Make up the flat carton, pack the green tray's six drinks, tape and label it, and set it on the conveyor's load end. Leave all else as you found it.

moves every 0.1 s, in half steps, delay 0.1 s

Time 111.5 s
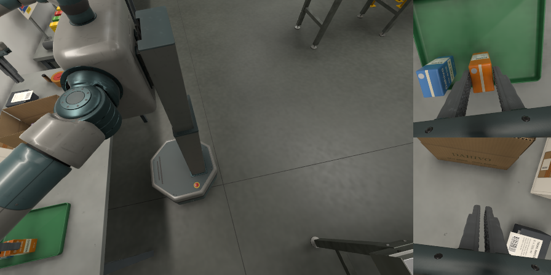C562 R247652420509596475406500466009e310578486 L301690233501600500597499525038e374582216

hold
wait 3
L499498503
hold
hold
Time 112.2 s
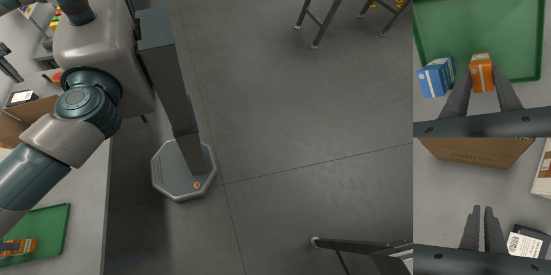C562 R247652420509596475406500466009e310578486 L301690233501600500597499525038e374582216

hold
L504446507
L505398518
L506374553501498502500e512434496
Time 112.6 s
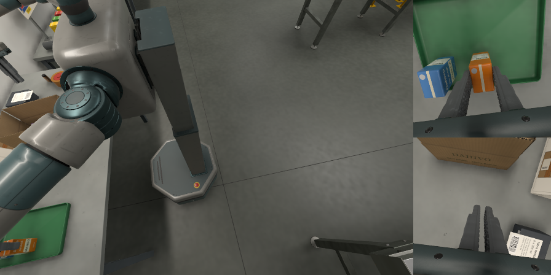C562 R247652420509596475406500466009e310578486 L301689233501600500597499525038e374582216

L514388589
L518408621500496500500
L520422633
L520430638499496498500e461458529
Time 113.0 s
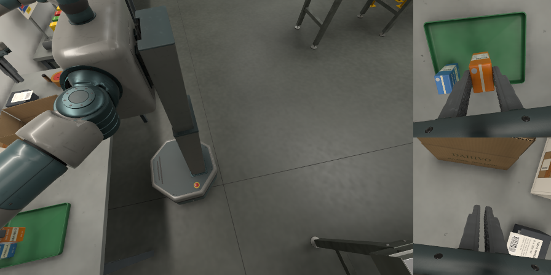C562 R247652420509596475406500466009e310578486 L302669246500600500597500526038e376571216

L518430639e450454539
L520432638502496499500e449456541
L521430639502496499500e446454548
L521430639502496499500e442454554
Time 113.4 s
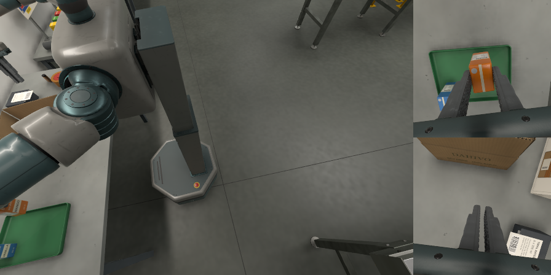C562 R247652420509596475406500466009e310578486 L304657270500600499596500528038e369563221

L520430638500496500500e438452563
L520432638502496499500e437452570
L520432638502496499500e438450576
L518434639502496499500e437452583
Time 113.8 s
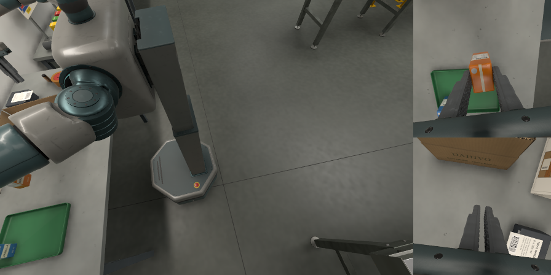C562 R247652420509596475406500466009e310578486 L307645294500600500595500530038e359554231

L516436639e437452592
L509442643500498500500e435456602
L500450643500498500500e435462611
L489462647e433474621
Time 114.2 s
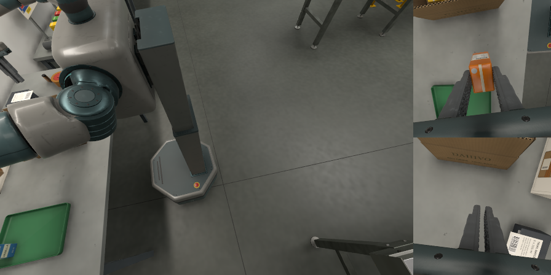C562 R247652420509596475406500466009e310578486 L309634319501600500595500532038e348544247

L478476648e434486627
L468488646e437498633
L459500641e441512633
L463530626e447532621
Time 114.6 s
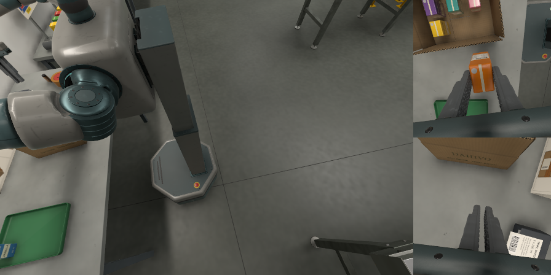C562 R247652420509596475406500466009e310578486 L305629345501600499594499533038e336540269

L467564604e451552603
L479604564e458570568
L491632527e465582538
L500648504
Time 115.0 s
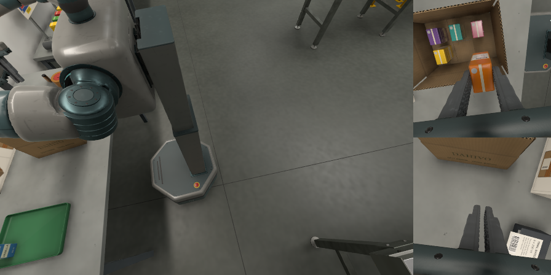C562 R247652420509596475406500466009e310578486 L299639365501600499594499533038e327547289

L503652496
L504652496
L504648496501498502500
L503634496
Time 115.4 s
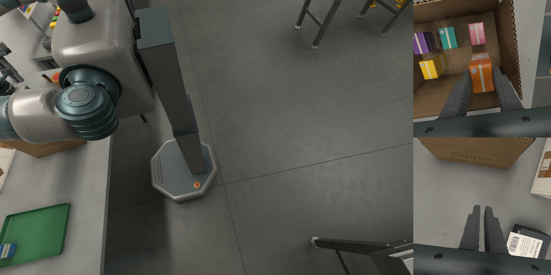C562 R247652420509596475406500466009e310578486 L299665366501600500594499533038e323563292

L503612496e491580518
L503574496e495552516
L505540497
L504514498
